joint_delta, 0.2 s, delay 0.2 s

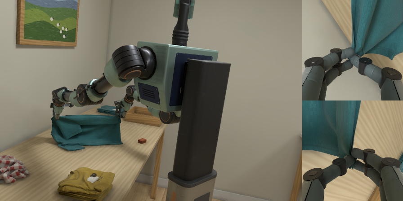R joints 25 -3 83 -6 -73 10, 681 -233 170, 57 -5 -82, 81 -15 57, 0, tips 0 -6 143, 12 6 145, -12 7 145. L joints 52 -5 31 16 -39 -26, 813 130 171, 69 -25 -68, -64 23 -73, 0, tips 0 5 142, 12 -6 144, -12 -6 145. Torso joints 824. Base. Camera -707 887 646, 69 -70 -19, -69 -72 12

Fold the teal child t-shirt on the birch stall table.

R495499455490538506500t500518490i500486492m500484492 L521505386586611411501t500482489i500515493m500515492
